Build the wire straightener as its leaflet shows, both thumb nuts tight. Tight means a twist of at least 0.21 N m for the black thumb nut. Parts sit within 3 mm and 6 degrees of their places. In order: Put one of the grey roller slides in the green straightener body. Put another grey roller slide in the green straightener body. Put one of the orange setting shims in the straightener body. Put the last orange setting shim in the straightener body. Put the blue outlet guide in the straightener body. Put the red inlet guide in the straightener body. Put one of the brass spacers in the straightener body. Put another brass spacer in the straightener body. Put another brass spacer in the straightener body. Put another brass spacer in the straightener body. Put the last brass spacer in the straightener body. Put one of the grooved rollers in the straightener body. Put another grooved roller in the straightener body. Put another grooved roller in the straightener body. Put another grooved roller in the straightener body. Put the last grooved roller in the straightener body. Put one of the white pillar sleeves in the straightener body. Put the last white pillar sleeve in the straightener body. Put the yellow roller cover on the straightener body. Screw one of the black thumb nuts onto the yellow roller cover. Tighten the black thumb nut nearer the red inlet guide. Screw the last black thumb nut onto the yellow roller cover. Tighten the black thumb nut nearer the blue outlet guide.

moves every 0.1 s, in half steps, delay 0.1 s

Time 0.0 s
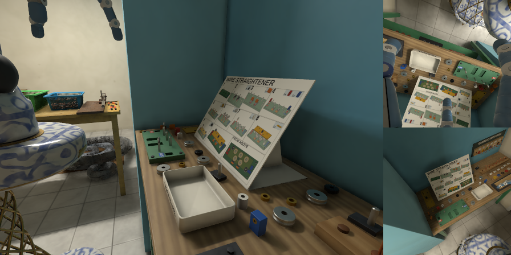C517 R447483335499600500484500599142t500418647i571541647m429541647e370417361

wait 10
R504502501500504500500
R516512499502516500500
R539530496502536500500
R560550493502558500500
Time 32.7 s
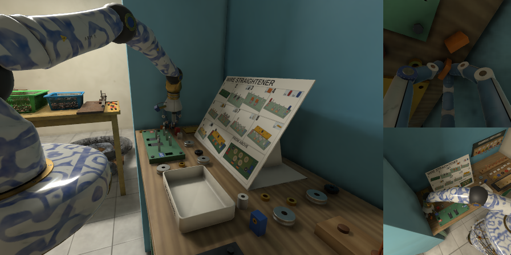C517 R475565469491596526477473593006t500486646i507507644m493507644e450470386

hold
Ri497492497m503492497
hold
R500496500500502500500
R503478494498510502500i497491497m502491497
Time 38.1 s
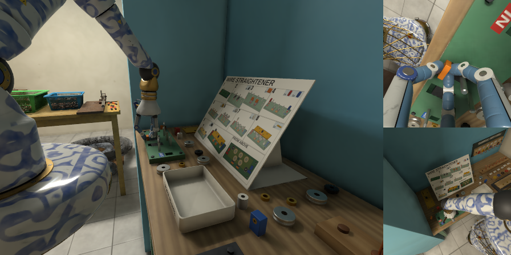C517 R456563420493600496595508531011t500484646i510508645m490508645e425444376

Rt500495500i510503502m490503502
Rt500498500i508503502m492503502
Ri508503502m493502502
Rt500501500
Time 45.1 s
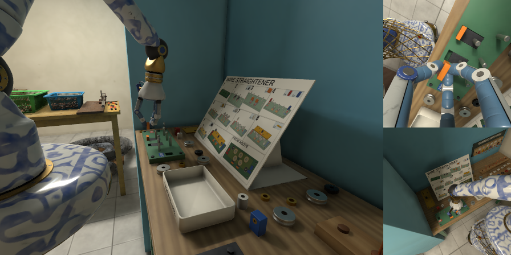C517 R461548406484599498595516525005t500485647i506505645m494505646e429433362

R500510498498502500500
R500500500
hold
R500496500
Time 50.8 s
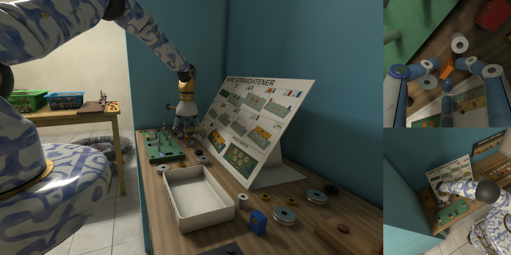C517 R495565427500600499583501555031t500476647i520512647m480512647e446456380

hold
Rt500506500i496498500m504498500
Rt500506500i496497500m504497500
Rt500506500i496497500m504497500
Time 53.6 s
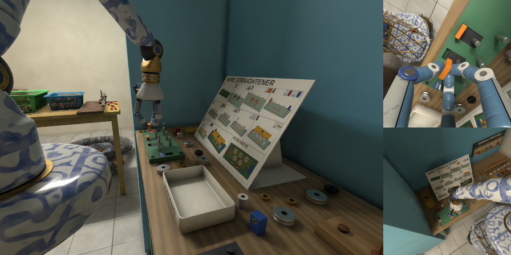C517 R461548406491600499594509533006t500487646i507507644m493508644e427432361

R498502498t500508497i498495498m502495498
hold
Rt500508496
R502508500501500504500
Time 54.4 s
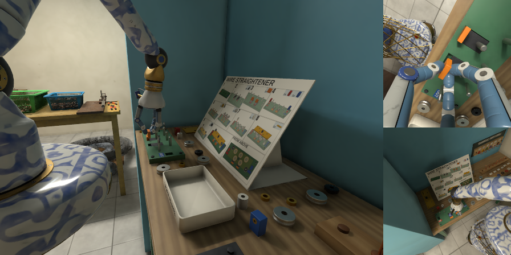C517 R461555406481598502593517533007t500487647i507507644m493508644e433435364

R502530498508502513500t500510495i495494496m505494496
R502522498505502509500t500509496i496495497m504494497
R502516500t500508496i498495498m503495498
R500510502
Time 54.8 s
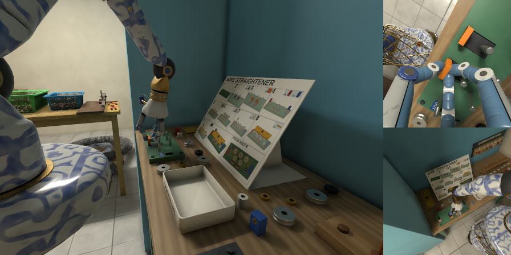C517 R461560406474596506592523532007t500487647i507507644m493507644e438438366

R500506500
R503502496
R505502495
R505502495500500498500t500510496i495494497m504494497e493500503
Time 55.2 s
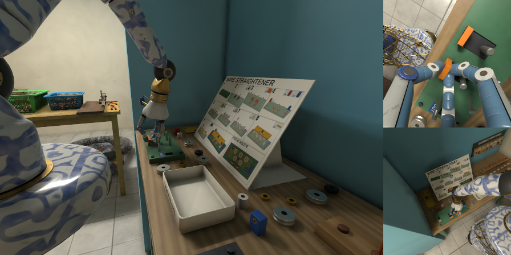C517 R462561406474596506592523532007t500487646i507507644m493507644e439438366

R503502496499500494500t500511495i494493496m506493496
R498502498496498489500m506493495
R496502501492500485500t500508496i498495498m502495498
R493504503491500482500
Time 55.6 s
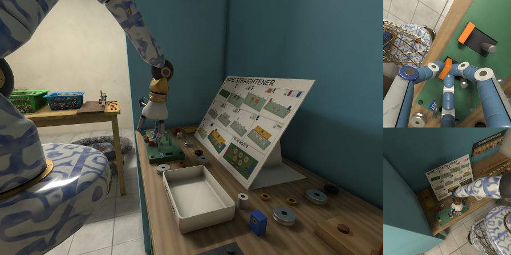C517 R462561406482598503593516532007t500487647i507507644m493507644e434438367

R493506503492500485500
R496508501494500489500
R498508502
R498506502
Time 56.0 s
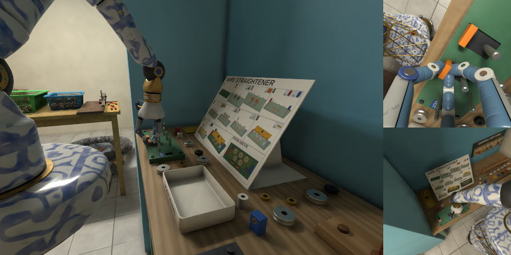C517 R461563406490599498594510532007t500487647i507507644m493507644e430439370

hold
hold
Rt500504498i498497499m502497499
Rt500499500i500499500m501500500
Ri501500500m499500500
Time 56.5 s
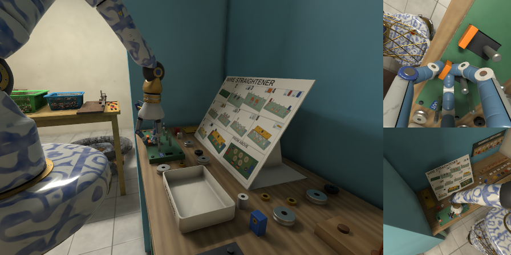C517 R461563406490599498594510532007t500486647i507508644m493508644e430439370

Rt500499500i502501500m498501500
Rt500498500i503501500m497501500
Rt500497500i503502500m497501500
Rt500497499i503502500m496502500
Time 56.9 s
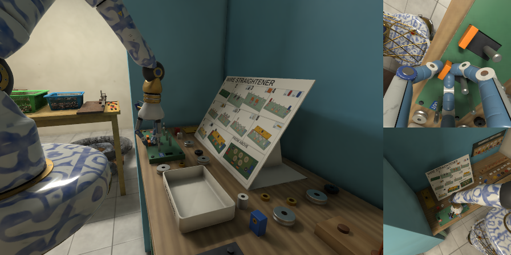C517 R461563406490599498594510532012t500484647i509509644m491509644e430439370

Ri502501500
Rt500499500i501500500
Rm498501501
hold
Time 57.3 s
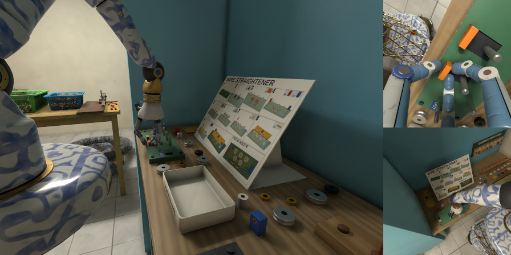C517 R461563406490599498594510532017t500481646i511510644m489510644e430439370

Ri499500500
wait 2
R500474500
R503448496t500497500i504501501m495502502
R511430483t500491500i511504502m489504502
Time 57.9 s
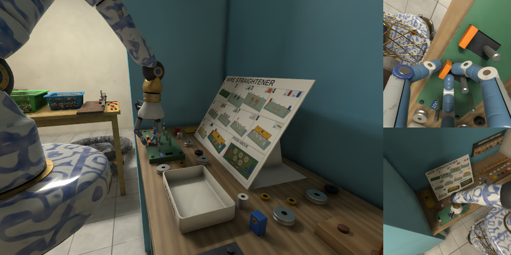C517 R461559406490599499594510532017t500481647i511510644m488511644e428436367

R521426471t500491500i512504502
R538444449500504500500i510504502m492502501
R551466431498510500500
R564484413496522499500
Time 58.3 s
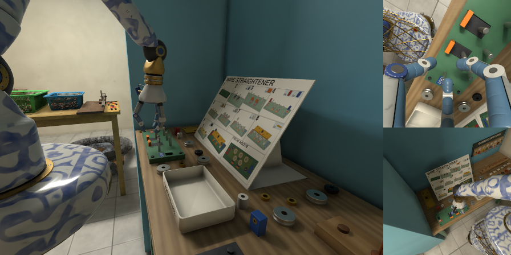C517 R467546398490599500595510530038t500472647i522514646m477514646e429429356

R574496402496536497500
R577500397495544495500i501500500e523496483
R577500397495550495500e522500489
R575500396495554495500
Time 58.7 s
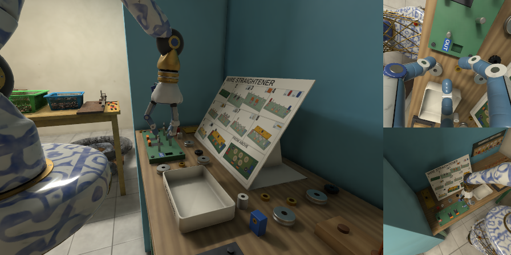C517 R483545376492600500600508502040t500472647i524514647m476514646e435427351

R577500395495556495500
R577502395495558495500
R577502397495560495500
R577500397497560495500
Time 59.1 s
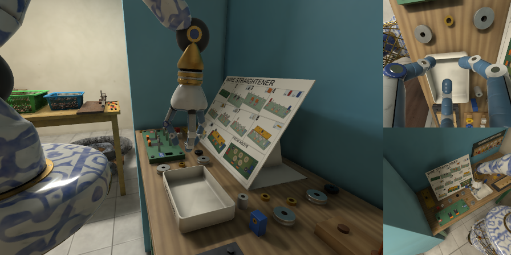C517 R500545353494600500591505459040t500472647i524514647m476514646e444429349

R577500395497558495500e554524502
R577500395497554493500e559528501
R575500398499552494500
R572502402499546496500
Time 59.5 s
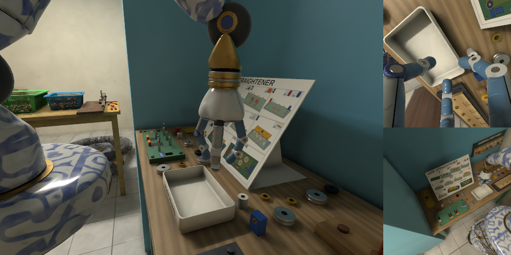C517 R517545331497600500565502424040t500472647i524514647m476514646e458435348

R564508413499536496500
R541522444499526496500
R518534474498516498500
R507526493500506498500
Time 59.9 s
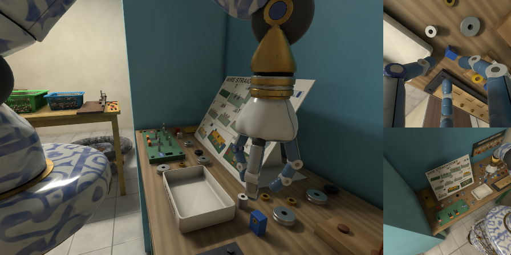C517 R529548315499600500545501411040t500472647i524514647m476514646e468441345

R502508498500502498500
hold
hold
hold
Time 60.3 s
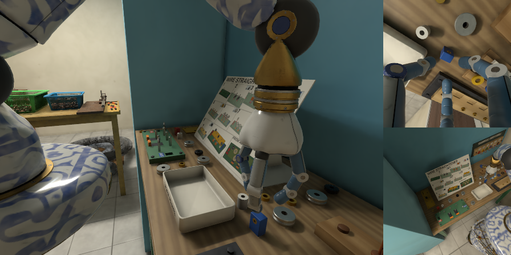C517 R529551314500600500542500409040t500472647i524514647m476514646e470442345

hold
R499516504500498500500
R501534508
R501540506
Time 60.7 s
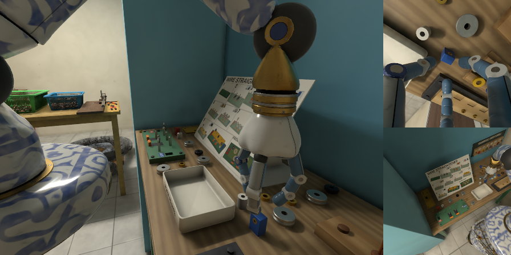C517 R529554315500600500543500410040t500472647i524514647m476514646e471444346

R501540504500498498500
R502534502
R500528500
R498516500
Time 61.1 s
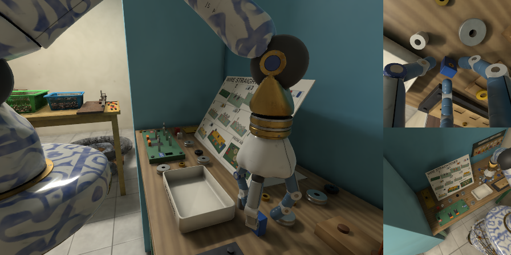C517 R530562316500600500543500410040t500472647i524514647m476514646e475447346

R500504500
hold
Rt500503500i498498500m502499500
Rt500505500i496497500m504498500
Rt500505500
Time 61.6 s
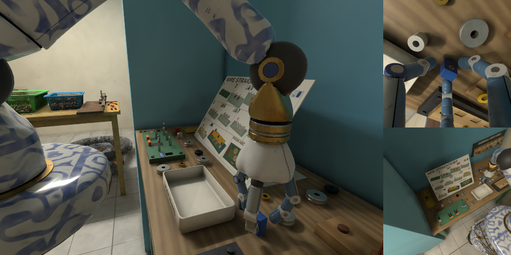C517 R530563316500600500543500410036t500474647i523513647m477513646e475448346

Rt500505500i496498500m504498500
Rt500505500i495498500m504498500
Rt500505500i496498500m504498500
Rt500505500i496497500m504497500
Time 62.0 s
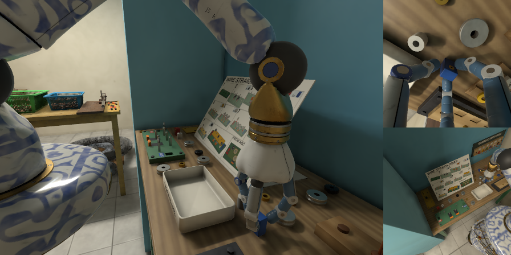C517 R530563316500600500543500410025t500481647i518511647m482511647e475447346

Rt500505500i496497500m504497500
Rt500505500i495497500m504497500
Rt500501500i499500500m501500500
Rt500505497i493496496m507496496
Rt500510494i487493492m513493492
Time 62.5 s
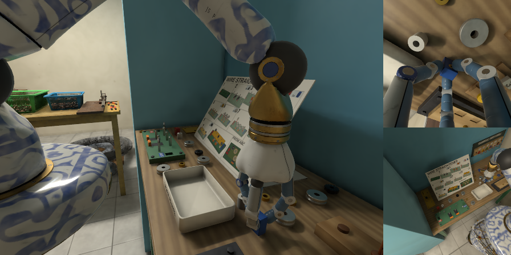C517 R530563316500600500543500410019t500484647i516509647m484509647e475447346

Rt500513493i483491490m517491490
hold
Rt500511495
hold
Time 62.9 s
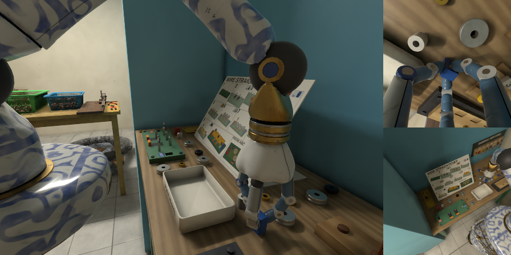C517 R530563316500600500543500410015t500486645i514508646m486508646e475448346

hold
R498476502e489492508
R493452505
R483438520
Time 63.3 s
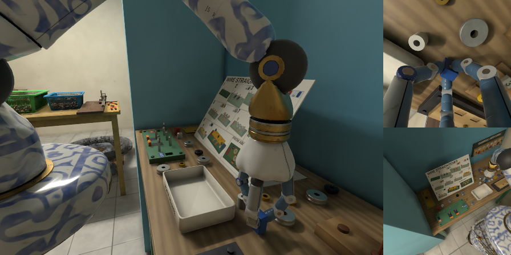C517 R529559316500600500543500410015t500486646i514508646m486508646e472445347

R472438538500498500500
R458458562500486500500
R445480582500470502500
R437492593500454502500
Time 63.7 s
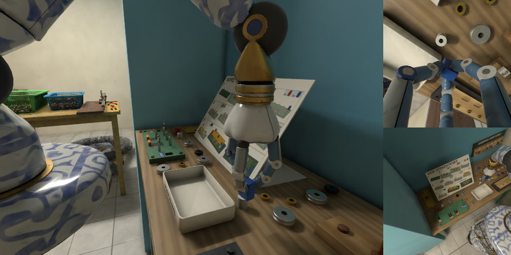C517 R522549327501600500550500414015t500486646i514508646m486508646e458436350

R434496599500442502500
R434496599500436502500
R435496595500432500500e444480506
R437498591500432500500e451484504
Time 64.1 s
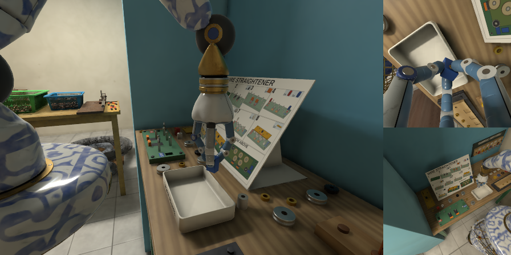C517 R507548348501600500583500444015t500486646i514508646m486508646e444430351

R437498589500432502500
R437496591500432502500
R437496595502434500500
R434496597502438500500
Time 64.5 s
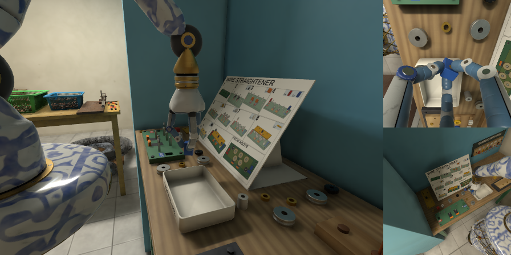C517 R493547368501600500600499494015t500486646i514508646m486508646e436427351

R437496591500446502500
R451496569500462502500
R469498546502478500500
R484498524502490500500
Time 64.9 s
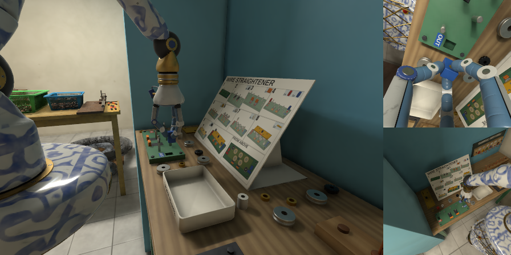C517 R481546385500600500596500529015t500486646i514508646m486508646e431428353

hold
R500500500
hold
hold
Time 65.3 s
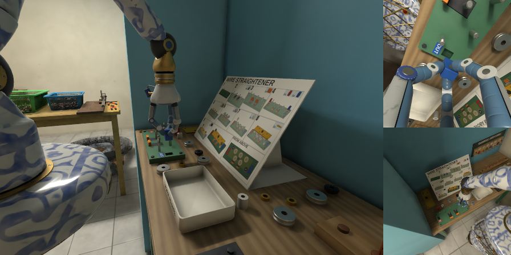C517 R480546387500600500595500532015t500486646i514508646m486508646e431428353

hold
R498514500497500493500
R496528499492502487500
R496534499488502484500
